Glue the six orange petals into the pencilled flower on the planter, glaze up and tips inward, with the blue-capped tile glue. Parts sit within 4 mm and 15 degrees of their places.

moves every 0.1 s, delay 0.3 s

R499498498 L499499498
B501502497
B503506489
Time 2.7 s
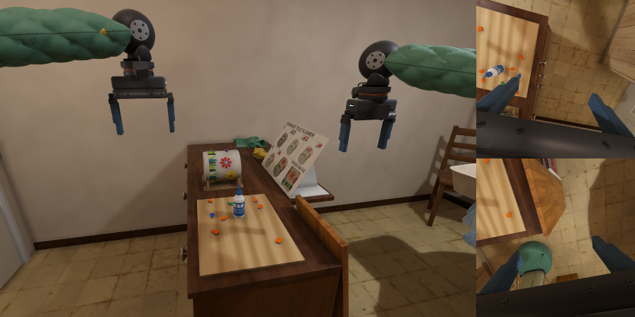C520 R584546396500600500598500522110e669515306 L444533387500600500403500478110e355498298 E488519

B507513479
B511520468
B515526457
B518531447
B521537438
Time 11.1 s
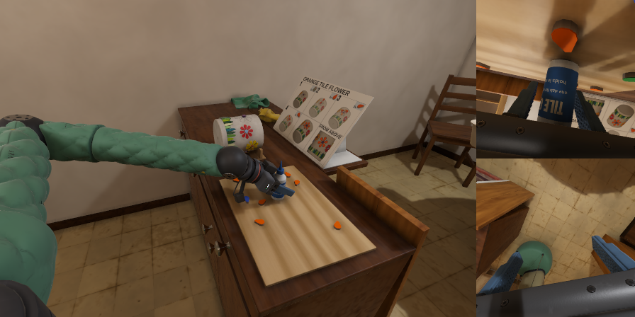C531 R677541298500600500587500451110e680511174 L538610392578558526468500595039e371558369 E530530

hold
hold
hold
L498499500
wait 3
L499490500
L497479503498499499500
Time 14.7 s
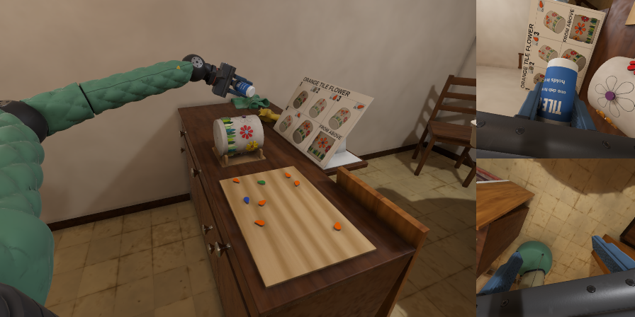C531 R677542298500600500587500451110e680511173 L510555469588540525462591486039e370549368 E530530

L501499499495498498500
L503500499489495494500
L505501499482492489500
L507502499475489485500e503503502
L508503499471489483500
L508503499469489482500
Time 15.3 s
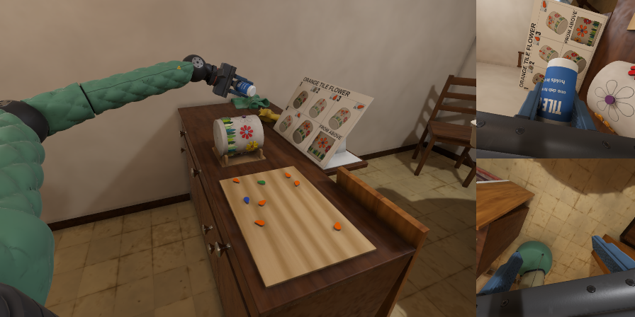C531 R677542298500600500587500451110e680511173 L511555469589538525468591475039e370550368 E530530

L508503499468490482500
L508503499468491482500
L508503499467492482500
L508503499467493481500e508512506
L508503499467495481500e508512505
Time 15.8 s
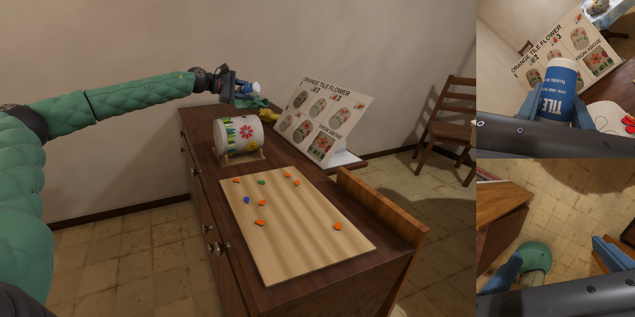C531 R677542298500600500587500451110e680511173 L515557469594523526503568427039e371553368 E530530

L507504499470497482500
L505505499476498486500
L504507499482498490500
L502507499491499495500
L501508498497500498500
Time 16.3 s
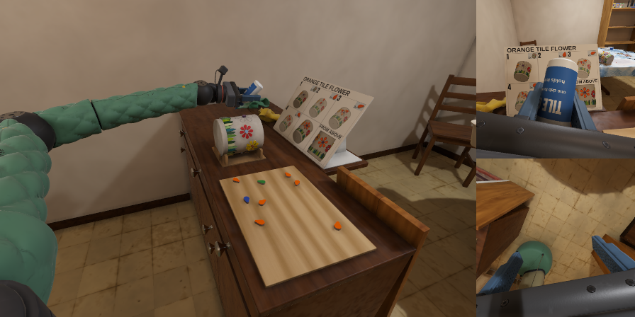C531 R677541298500600500587500451110e680511173 L519560469596507526525513404039e372559370 E530530

hold
hold
L503495496
L507492493
L510494490
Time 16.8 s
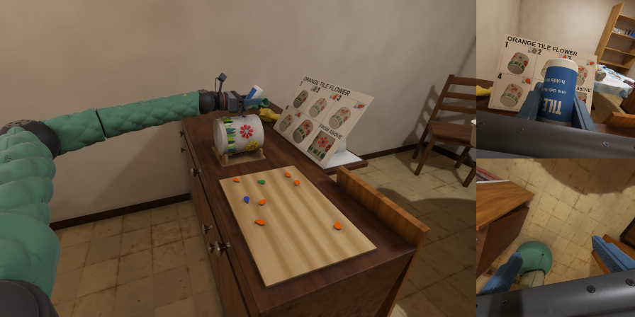C531 R677541298500600500587500451110e680511173 L520564469596503527527500404039e372562370 E530530

L511499489
L509504492
L504506496
L501504498
L500500498
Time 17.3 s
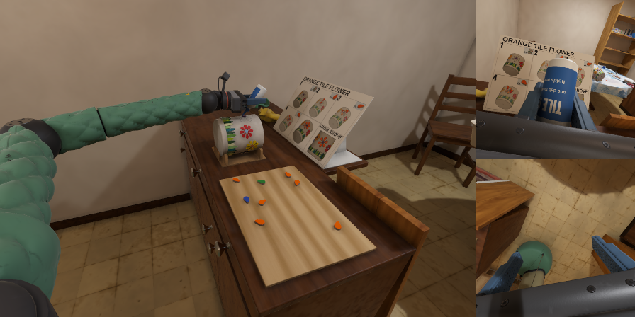C531 R677541298500600500587500451110e680511174 L524563465596504527527500404039e373561370 E530530

L503494500
L506490502
L512492503
L515497504
L512502503
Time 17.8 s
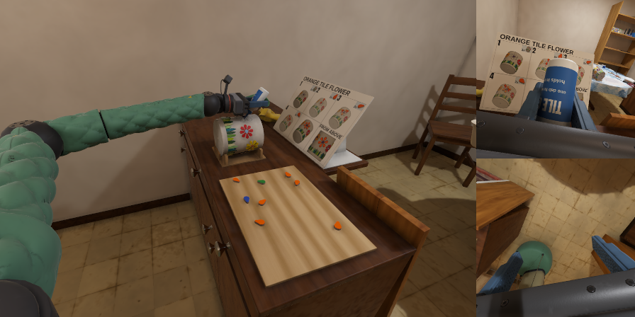C531 R677541298500600500587500451110e680511173 L526564465596503527527500404039e374562371 E530530

L505505502
L500503500
L500500499
L500494501
L501490505
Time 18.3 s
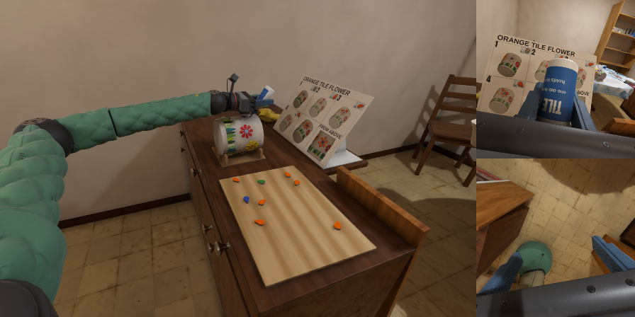C531 R677541298500600500587500451110e680511173 L531565467596504527527500404039e378562374 E530530

L502490511
L503494515
L502500512e514500508
L500505507
hold
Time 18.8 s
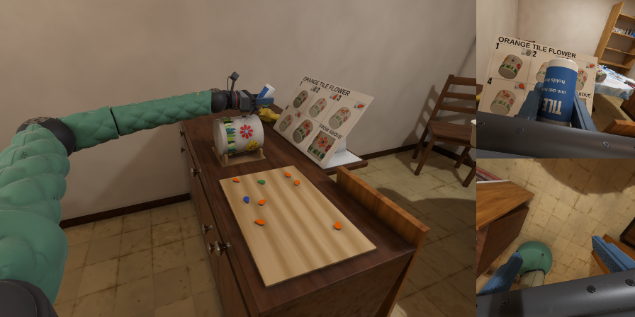C531 R677541298500600500587500451110e680511174 L532562471596504527527500404039e381561376 E530530

hold
L497494501
L494491504
L489494508
L487500509
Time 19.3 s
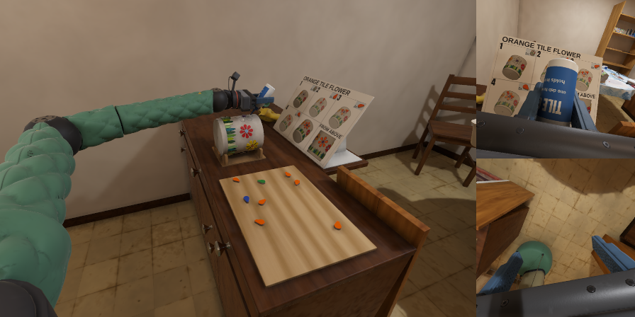C531 R677541298500600500587500451110e680511173 L532564473596503527527500404039e382561376 E530530

L490505507
L495506503
hold
L499499499
L496494498
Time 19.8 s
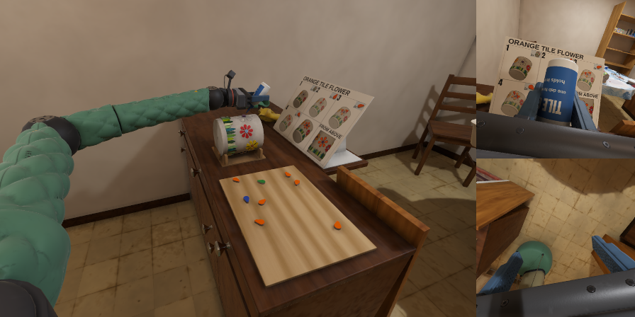C531 R677541298500600500587500451110e680511173 L527564477596504527527500404039e382562376 E530530

L492491496
L487492494
L485496493
L489502495
L494506497
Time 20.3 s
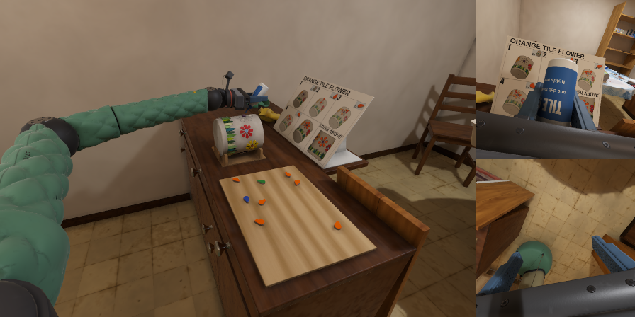C531 R677541298500600500587500451110e680511173 L525563477596503527527500404039e379561374 E530530

hold
hold
hold
hold
hold
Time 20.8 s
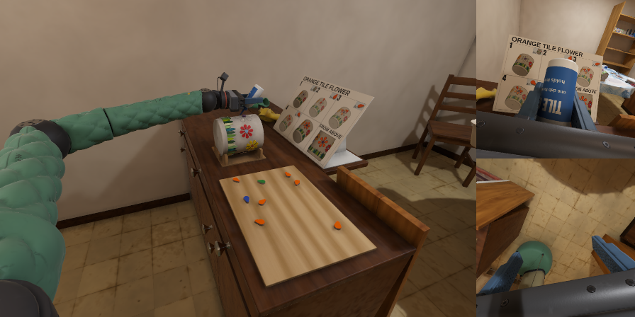C531 R677541298500600500587500451110e680511173 L521565475596503527527500404039e377563372 E530530

L499491498503500502500
L497484497508501505500
L494483496518502510500
Re501498507 L492486494528503515500e500484500
L492490493533504518500
L491492493534505519500
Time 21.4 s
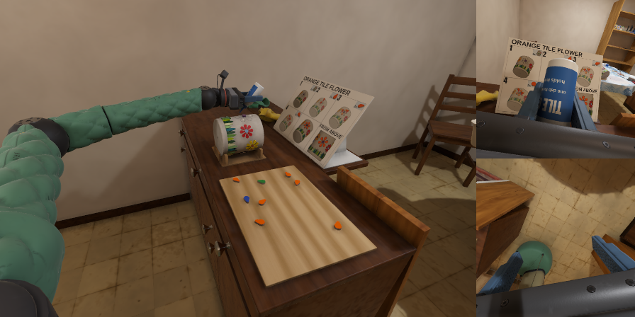C531 R677541298500600500587500451110e680511173 L520561475596506526526509404039e375559372 E530530

L490493493534507520500
L490492493534508519500
L490493493534510519500e501490500
L490493493534511519500
L490492493532512519500
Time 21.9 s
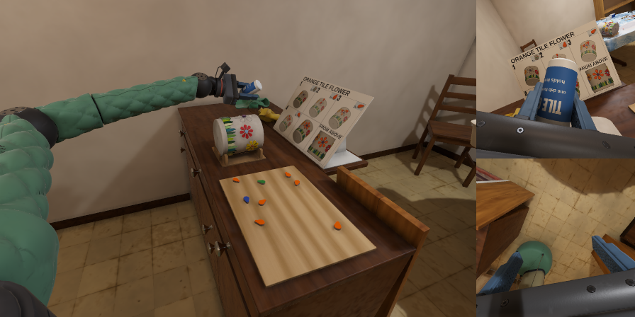C531 R677541298500600500587500451110e680511173 L516557472594522526505567426039e372553370 E530530

L491493493529512517500
L493494494523510513500
L495495496516507509500
L498497497508503505500
hold
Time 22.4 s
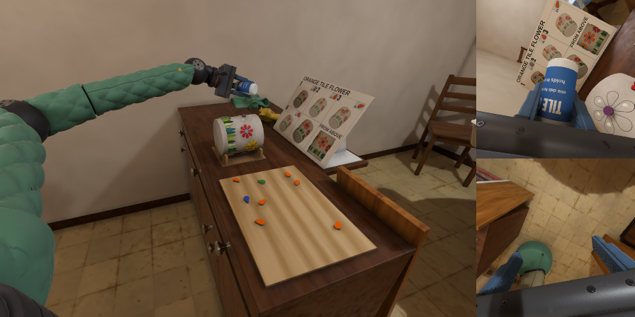C531 R677541298500600500587500451110e680511174 L511554469589538524468591475039e371549368 E530530

hold
L499498499
hold
hold
hold
hold
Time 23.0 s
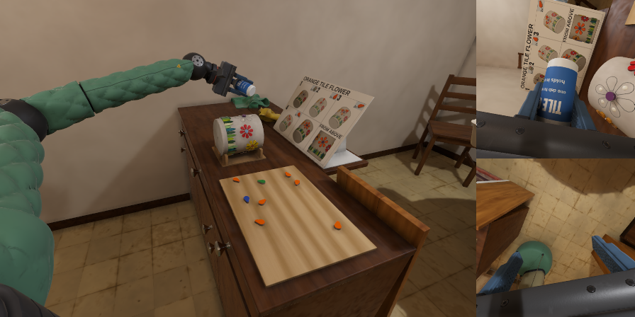C531 R677541298500600500587500451110e680511174 L510554469588541525462591486039e371549368 E530530

hold
L501499498495498497500
L503500498489495494500
L505502499481492489500e504503503
L507502500475490485500e503503502
L507503500471489483500
L508503499469489482500
L508504499468489481500
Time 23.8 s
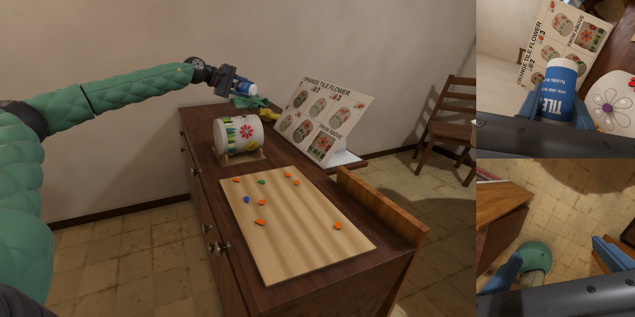C531 R677541298500600500587500451110e681511174 L512556469591534525477589460039e370550368 E530530

L508503499467490481500
L508503499467493482500
L509503499467494481500
L508504499468495482500e508513506
L507505499470496483500e508512506
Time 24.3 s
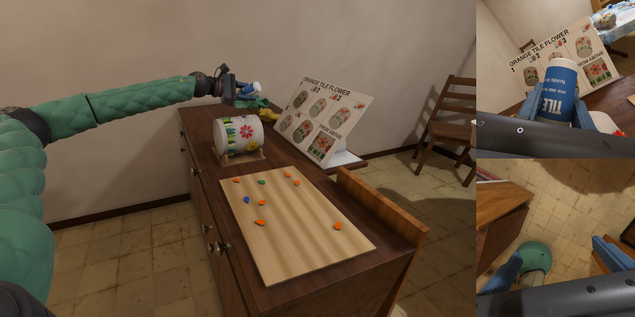C531 R677541298500600500587500451110e681511174 L516558469595518526513553416039e371554369 E530530

L506505499476498486500
L504507499483499490500
L502507499491499494500
L500508498497499498500
L500505498
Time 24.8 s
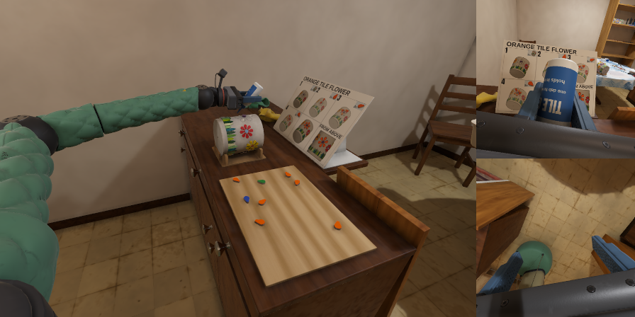C531 R677541298500600500587500451110e680511173 L520562469596504526526503404039e372560370 E530530

L500500498
L502493498
L505487498
L511488497
L516492496
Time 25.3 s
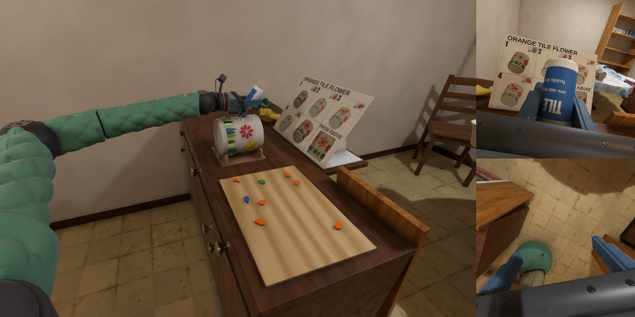C531 R677541298500600500587500451110e680511174 L520564469596503527527500404039e372562370 E530530

L519497496
L519500496
L515503496
L509506497
L503507498
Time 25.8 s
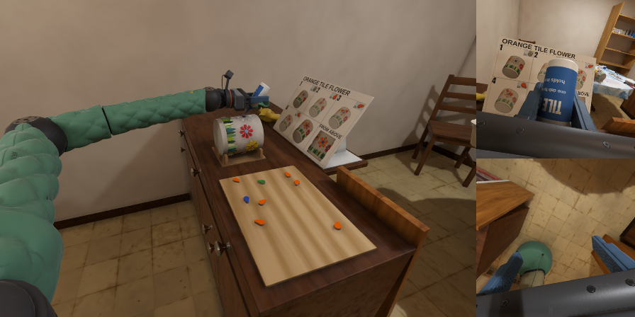C531 R677541298500600500587500451110e680511174 L528561468596503527527500404039e377560373 E530530

L501507498
L500504499
hold
hold
hold
